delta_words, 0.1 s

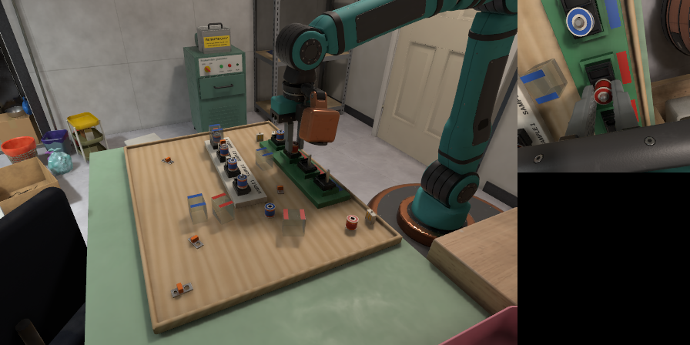R 86 360 687, 0 100 0, 93 0 37, 19. Camera 1263, 0 54 84, 100 0 0

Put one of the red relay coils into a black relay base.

R down 1 close 6
